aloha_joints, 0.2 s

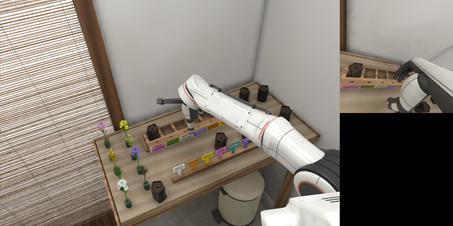R joints -15 0 101 -45 62 37, 625 83 155, 0 2 -100, 90 -44 0, 65, tips 21 23 177, 34 109 178, 9 109 178, -14 57 94, -30 55 84. Torso joints 341. Base. Camera -79 356 918, 70 -19 -68, -33 -94 -8
[-0.264, 0.000, 1.756, -0.792, 1.085, 0.638, 0.48, 0.021, 0.023, 0.177, 0.034, 0.109, 0.178, 0.009, 0.109, 0.178, -0.014, 0.057, 0.094, -0.030, 0.055, 0.084, 0.341, 0.000, 0.000, 0.000]

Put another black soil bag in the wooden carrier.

[-0.232, -0.051, 1.814, -0.879, 1.173, 0.735, 0.48, 0.021, 0.023, 0.177, 0.034, 0.109, 0.178, 0.009, 0.109, 0.178, -0.014, 0.057, 0.094, -0.030, 0.055, 0.084, 0.341, 0.000, 0.000, 0.000]
